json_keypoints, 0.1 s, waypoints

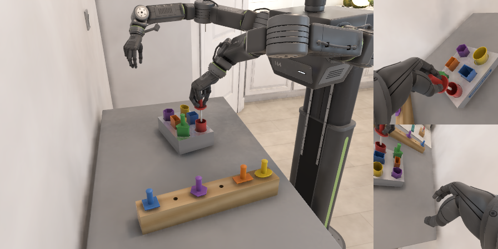R 541 -453 239, 0 0 -100, 70 72 0, 48, tips 13 9 105, 20 70 106, 5 70 105, -8 34 55, -18 33 50. L 434 -96 170, 1 -1 -100, -96 28 -1, 9, tips 13 -29 104, 20 -50 105, 5 -51 105, -8 -34 48, -18 -34 44. Base. Camera 900 760 610, -38 -79 -47, -89 45 -4
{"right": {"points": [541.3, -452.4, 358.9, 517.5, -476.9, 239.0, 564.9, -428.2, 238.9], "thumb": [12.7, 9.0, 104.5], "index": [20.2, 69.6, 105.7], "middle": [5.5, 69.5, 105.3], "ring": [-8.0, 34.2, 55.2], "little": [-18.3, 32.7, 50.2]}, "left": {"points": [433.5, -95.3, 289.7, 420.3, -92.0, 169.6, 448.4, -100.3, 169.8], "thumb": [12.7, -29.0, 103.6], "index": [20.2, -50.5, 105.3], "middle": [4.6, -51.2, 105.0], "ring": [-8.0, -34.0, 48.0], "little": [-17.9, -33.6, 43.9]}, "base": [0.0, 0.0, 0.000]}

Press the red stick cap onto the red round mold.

{"right": {"points": [541.8, -452.7, 358.7, 517.8, -477.3, 238.8, 564.9, -427.8, 238.6], "thumb": [12.8, 9.4, 104.5], "index": [20.2, 69.8, 105.7], "middle": [5.4, 69.3, 105.3], "ring": [-8.0, 34.3, 53.8], "little": [-18.2, 32.7, 50.3]}, "left": {"points": [433.4, -95.4, 251.7, 423.5, -92.6, 131.7, 442.7, -98.3, 131.6], "thumb": [13.6, -38.0, 100.6], "index": [19.1, -44.2, 103.3], "middle": [4.5, -47.2, 103.6], "ring": [-8.0, -34.1, 47.7], "little": [-17.6, -33.7, 43.9]}, "base": [0.4, -0.7, 0.001]}
